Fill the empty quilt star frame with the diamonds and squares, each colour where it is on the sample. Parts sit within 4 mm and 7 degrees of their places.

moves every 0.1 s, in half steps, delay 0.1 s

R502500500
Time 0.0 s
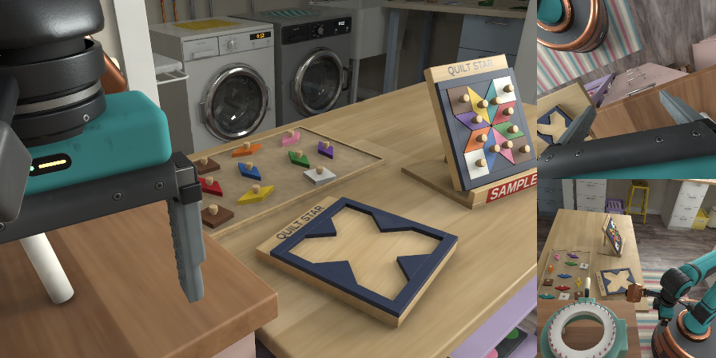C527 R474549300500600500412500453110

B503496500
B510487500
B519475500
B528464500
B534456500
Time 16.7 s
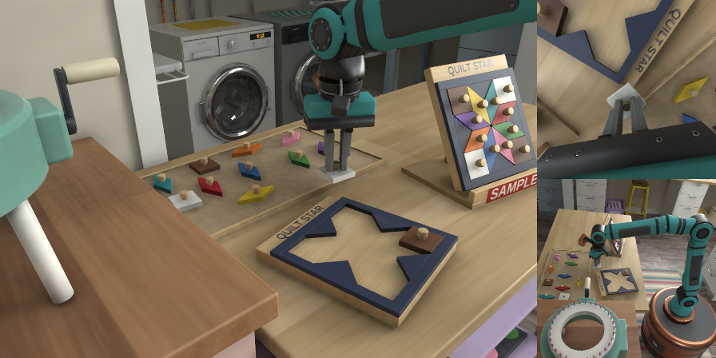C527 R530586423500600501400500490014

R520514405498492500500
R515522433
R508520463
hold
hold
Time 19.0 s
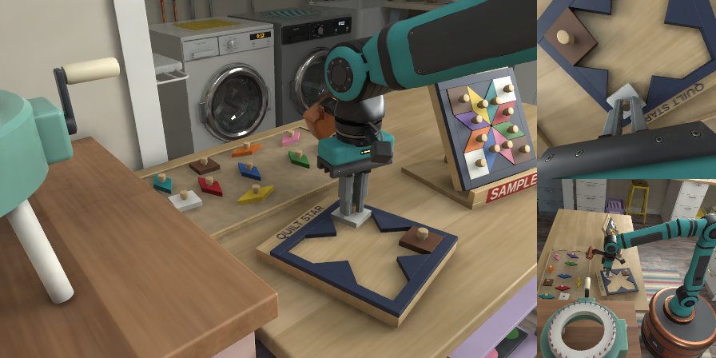C527 R534596406500600500409500458014

hold
R500500498
hold
hold
hold
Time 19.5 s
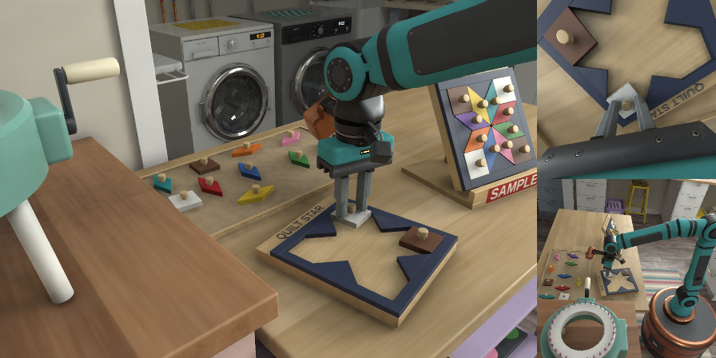C527 R533597406500600500409500458029

R500476500500504500500
R492456502500510500500
R463446509500522500500
R429458519500532500500
R397476527500538500500
R382490533500542500500
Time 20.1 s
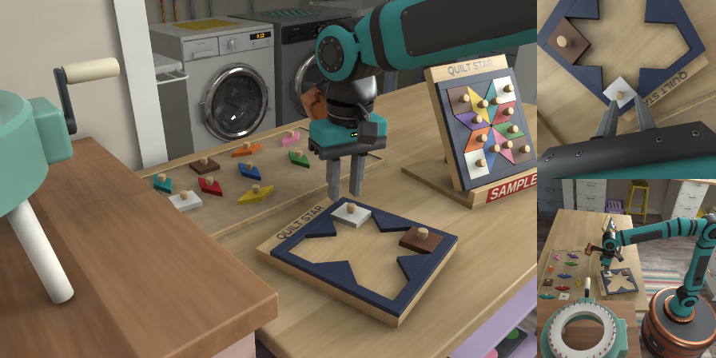C527 R528589408500600500405500468029

R377498534500542500500
R377500534500542500500
R377502534500540502500
R378500533500542502500
R378500533500542502500
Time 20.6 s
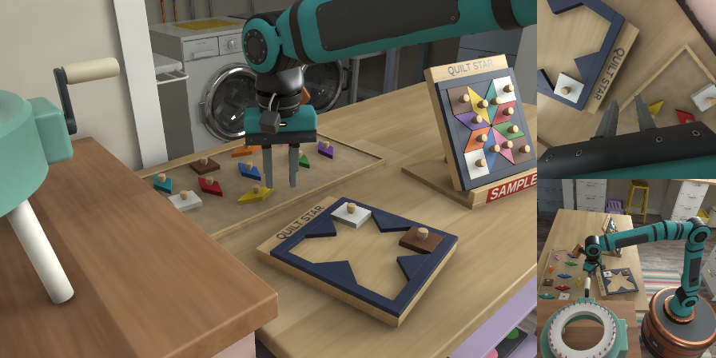C527 R502588415501600500400501499029

R377502534498542500500
R377502534498540500500
R378504533500540502500
R384508532500540502500
R398516529500540502500
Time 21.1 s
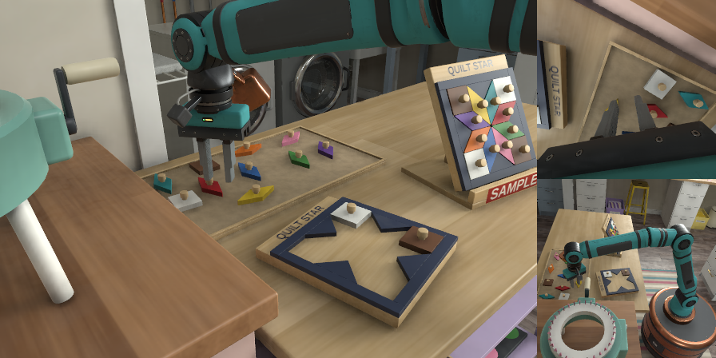C527 R473588424500600500405500532029

R427530520500534500500
R457538510500526500500
R484530504500516502500
hold
hold
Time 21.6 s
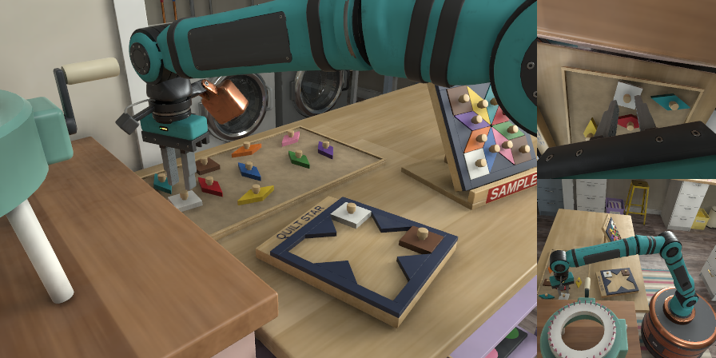C527 R460593427500600500414500551029

hold
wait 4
R504498501
hold
hold
hold
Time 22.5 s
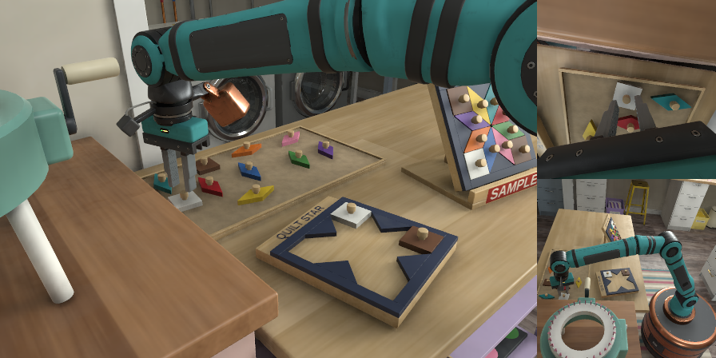C527 R460594427500600500414500552029

hold
R502516500
R502530500
R502536500
R504528499
R503516497
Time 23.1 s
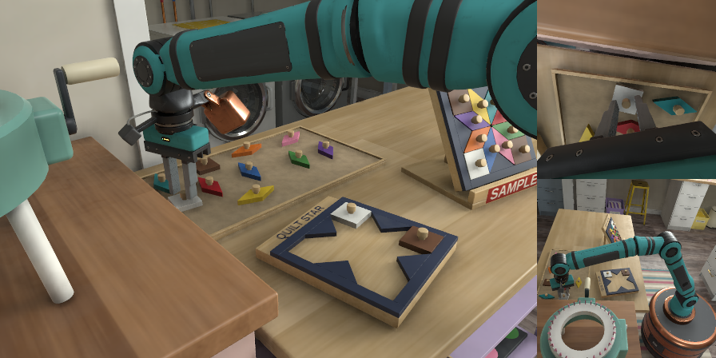C527 R460599427500600500414500552029

hold
hold
R502500500500500500471
hold
hold
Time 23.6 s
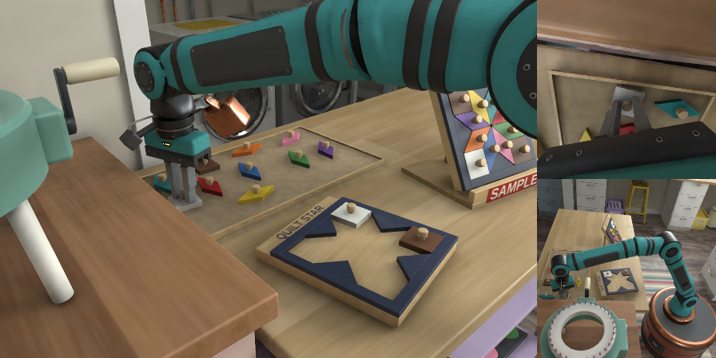C527 R461600427500600500414500552014

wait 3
R502476500
R505450497
R523428484
R545428464500498500500
R571446446
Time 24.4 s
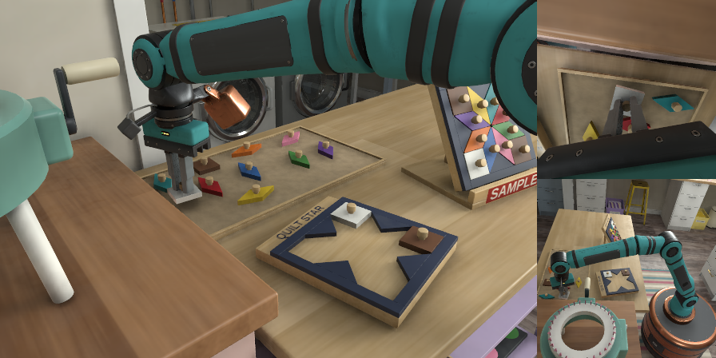C527 R461593427500600500414500552014

R590468429
R601486422500498500500
R604496417
R604500417
R604500417498498499500
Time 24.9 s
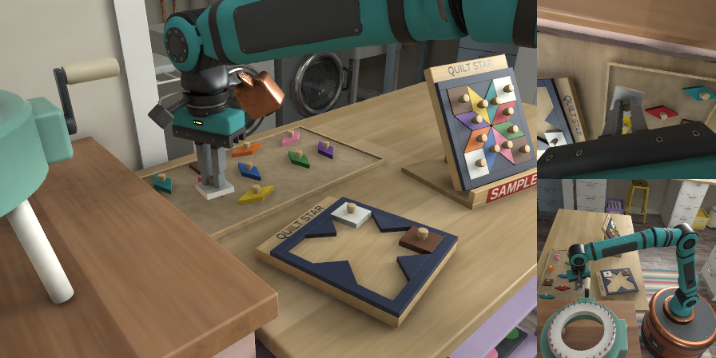C527 R479586413499600500414499550014

R604500419
R604500419
R604500419500498500500
R605500417
R605498417500496500500
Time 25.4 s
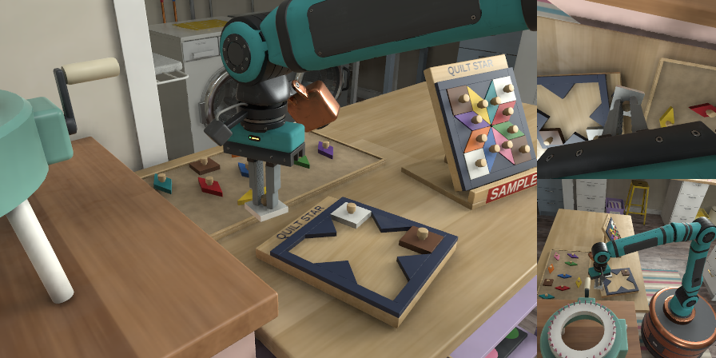C527 R500586395500600500413500550014

R604500417
R604500417
R604500419500498498500
R601502422
R592506428
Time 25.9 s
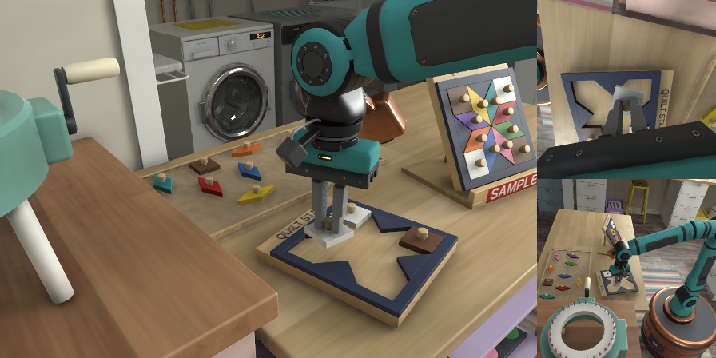C527 R522586378499600500412500548014

R569516444
R548522462500498500500
R526520479
hold
hold
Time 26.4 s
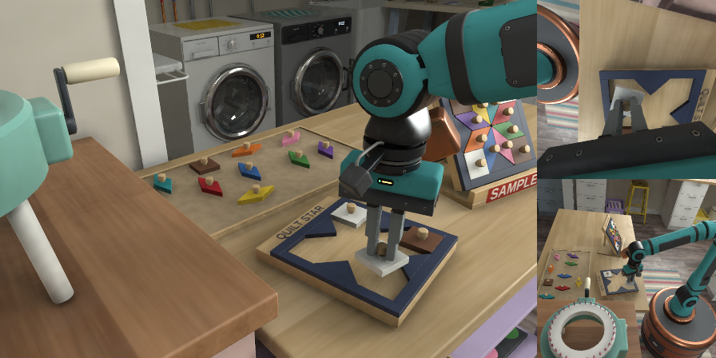C527 R536589367500600500412500547014

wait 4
R500502498
hold
hold
hold
R502516500
R500532500
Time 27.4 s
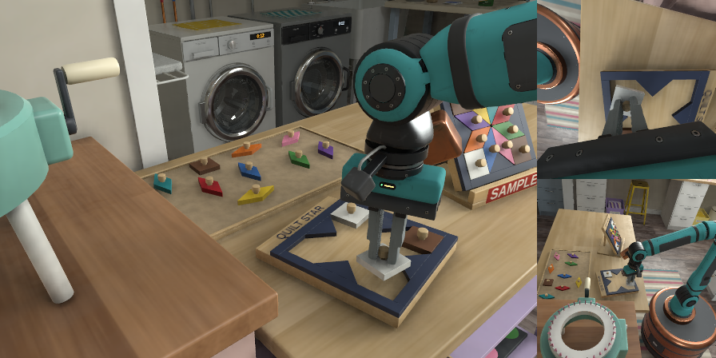C527 R536589366500600500412500547014

R500538500
R501532498500498500500
R502520493502484500500
R503512489502470500500
R503506485500458500500
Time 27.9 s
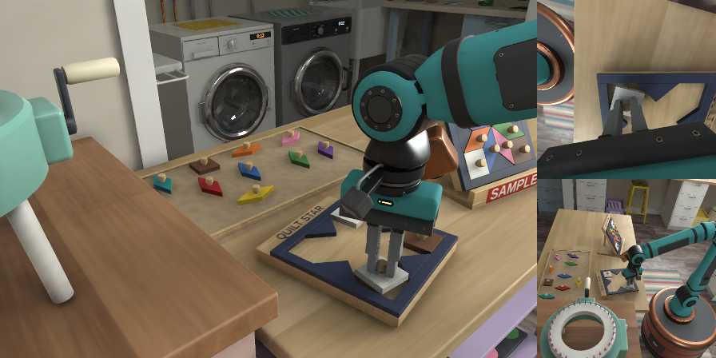C527 R536595366500600500411500545014

R502504483500458500500
R503504485500470500500
R502504489
R501504496
hold
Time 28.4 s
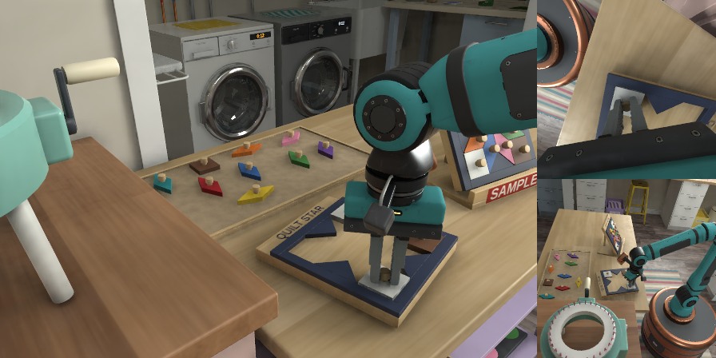C527 R537596363500600500402500521014

hold
hold
R501502498500500502515
hold
hold
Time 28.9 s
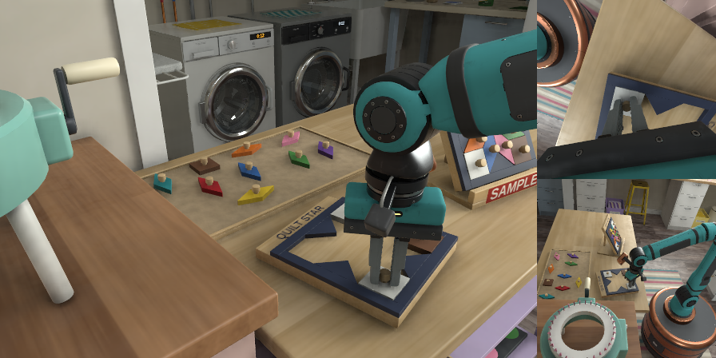C527 R537597363500600500402500521024

hold
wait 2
R500476500
R494454508500504500500
R475444535500506500500
R456458564500510500500
